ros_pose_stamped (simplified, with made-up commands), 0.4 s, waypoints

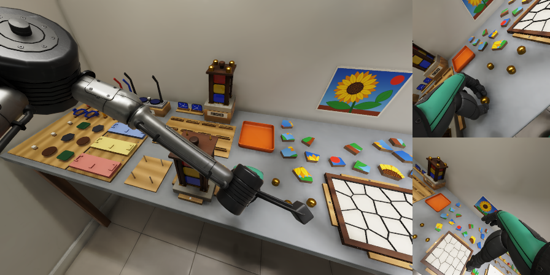R 408 -364 418, 1 0 -100, 100 -1 1, 96, tips 15 -12 123, 21 106 124, 4 106 125, -13 107 122, -28 104 102. L 402 -60 20, 0 0 -100, -95 31 0, 16, tips 15 -30 125, 24 -62 126, 7 -62 126, -10 -40 66, -21 -39 59. Base. Head 9 33. Camera 162 13 461, 72 13 -68, 15 -99 -3
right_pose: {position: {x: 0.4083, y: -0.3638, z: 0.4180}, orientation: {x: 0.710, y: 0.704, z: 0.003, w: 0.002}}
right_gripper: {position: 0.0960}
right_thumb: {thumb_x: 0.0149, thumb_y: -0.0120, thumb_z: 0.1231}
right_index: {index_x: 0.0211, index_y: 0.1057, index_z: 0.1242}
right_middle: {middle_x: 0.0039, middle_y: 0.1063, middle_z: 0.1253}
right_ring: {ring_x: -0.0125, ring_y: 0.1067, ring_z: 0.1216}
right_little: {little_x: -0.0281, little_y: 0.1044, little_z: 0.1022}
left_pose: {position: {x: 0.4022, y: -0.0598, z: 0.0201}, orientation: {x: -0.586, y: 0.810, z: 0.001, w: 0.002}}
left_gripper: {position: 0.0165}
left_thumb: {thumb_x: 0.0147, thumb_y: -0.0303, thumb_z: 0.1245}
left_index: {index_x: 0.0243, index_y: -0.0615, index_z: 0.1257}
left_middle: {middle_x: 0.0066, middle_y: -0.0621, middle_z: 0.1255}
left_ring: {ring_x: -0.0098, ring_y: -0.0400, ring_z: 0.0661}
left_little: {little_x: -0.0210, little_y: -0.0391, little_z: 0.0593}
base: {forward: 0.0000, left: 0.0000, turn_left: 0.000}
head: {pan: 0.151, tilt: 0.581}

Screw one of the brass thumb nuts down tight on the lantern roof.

right_pose: {position: {x: 0.4082, y: -0.3638, z: 0.4179}, orientation: {x: 0.710, y: 0.704, z: 0.002, w: 0.002}}
left_pose: {position: {x: 0.4023, y: -0.0599, z: 0.0141}, orientation: {x: -0.586, y: 0.811, z: 0.001, w: 0.002}}
left_gripper: {position: 0.0002}
left_thumb: {thumb_x: 0.0156, thumb_y: -0.0388, thumb_z: 0.1217}
left_index: {index_x: 0.0227, index_y: -0.0568, index_z: 0.1239}
left_middle: {middle_x: 0.0056, middle_y: -0.0582, middle_z: 0.1236}
left_ring: {ring_x: -0.0098, ring_y: -0.0400, ring_z: 0.0631}
left_little: {little_x: -0.0210, little_y: -0.0391, little_z: 0.0573}
base: {forward: 0.0001, left: 0.0000, turn_left: 0.000}
